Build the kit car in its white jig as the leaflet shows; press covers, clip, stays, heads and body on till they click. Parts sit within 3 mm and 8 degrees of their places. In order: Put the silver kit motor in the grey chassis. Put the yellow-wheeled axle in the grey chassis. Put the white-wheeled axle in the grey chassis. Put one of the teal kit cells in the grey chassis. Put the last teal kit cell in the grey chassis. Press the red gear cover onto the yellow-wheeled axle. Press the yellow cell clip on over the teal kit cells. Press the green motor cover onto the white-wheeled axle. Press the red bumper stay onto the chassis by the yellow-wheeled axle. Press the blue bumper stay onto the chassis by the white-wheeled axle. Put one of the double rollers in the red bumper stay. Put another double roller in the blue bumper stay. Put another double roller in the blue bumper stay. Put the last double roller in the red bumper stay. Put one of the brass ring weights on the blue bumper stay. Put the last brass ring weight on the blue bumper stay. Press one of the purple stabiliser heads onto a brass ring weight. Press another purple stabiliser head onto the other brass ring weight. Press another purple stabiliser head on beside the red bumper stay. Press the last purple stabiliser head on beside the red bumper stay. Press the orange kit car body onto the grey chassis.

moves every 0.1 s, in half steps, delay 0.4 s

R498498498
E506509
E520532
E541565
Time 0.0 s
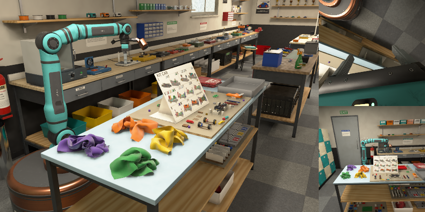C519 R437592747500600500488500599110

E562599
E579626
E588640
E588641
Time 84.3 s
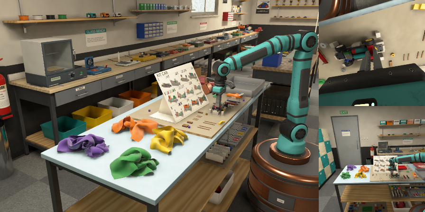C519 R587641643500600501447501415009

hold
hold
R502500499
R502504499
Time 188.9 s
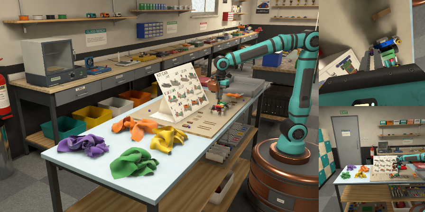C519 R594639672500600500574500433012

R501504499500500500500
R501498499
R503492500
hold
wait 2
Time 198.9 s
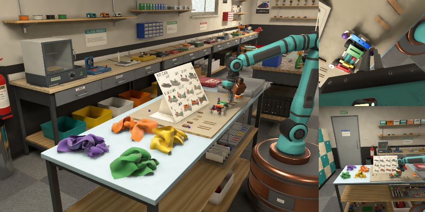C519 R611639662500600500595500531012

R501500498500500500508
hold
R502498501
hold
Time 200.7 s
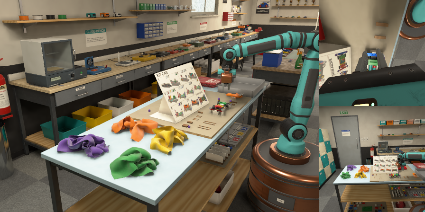C519 R605623681505600508595498469025

R497498521
hold
hold
hold
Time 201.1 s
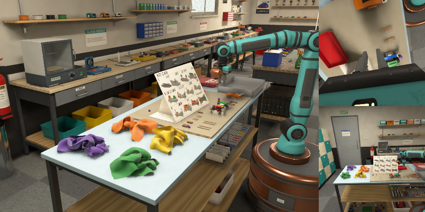C519 R602619694508599513575503433025

hold
B500501500
B501504499
R501498499500502500500 B503508497
B506513495
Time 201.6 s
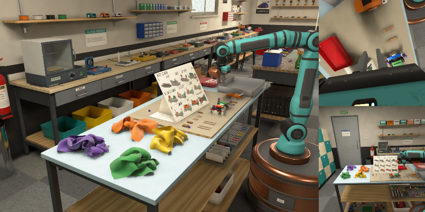C519 R601619695508599515571505430025

B508518494
B509522492
B510526490
R503496500 B512530489
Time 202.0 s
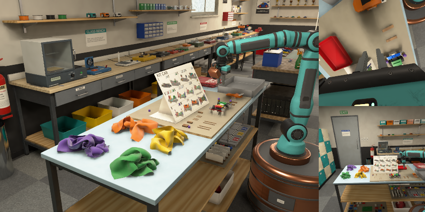C519 R601619694508599515570505429025

B514534488
B516538486
B518542485
B519546484
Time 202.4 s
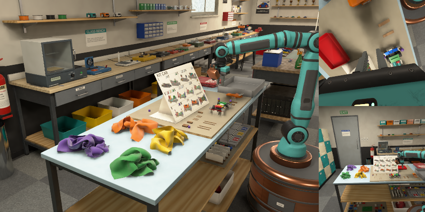C519 R598619687509599515568505427025

B520549482
B522553481
B524556480
B525558479
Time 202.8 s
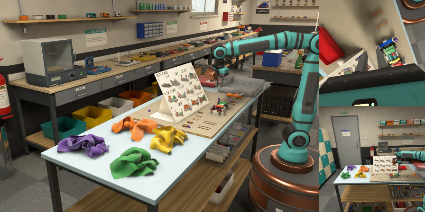C519 R594619676509599514565505424025

B525560478
B526563477
B528565476
B529566476
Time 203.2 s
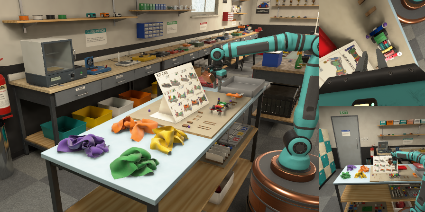C519 R587619661510599514561505421025

B529568476
B529569475
B530570474
B530571474
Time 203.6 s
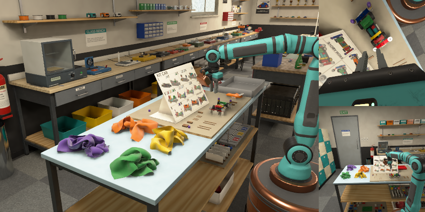C519 R578619643511599513555505417025

B530572474
B530572474
B531571474
B531571474
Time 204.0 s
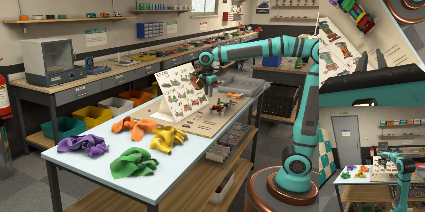C519 R567619625512599512549505413025

B530570475
B529569475
B528567476
B528566476
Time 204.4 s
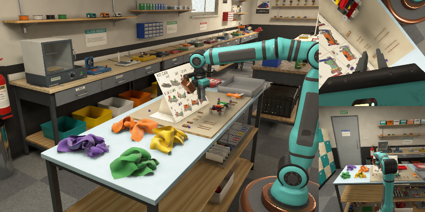C519 R554619607513599511542505409025

B527564477
B527562477
B525560478
B524557479
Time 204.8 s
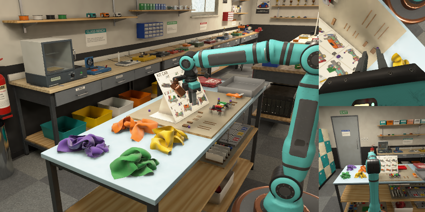C519 R540619590514599510535505406025

B523554481
B522551482
B520548482
B518545483
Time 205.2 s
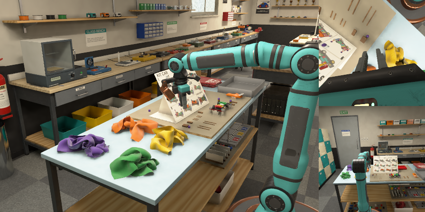C519 R527619577514599509529505404025

B517541485
B515537487
B514533488
B512529490
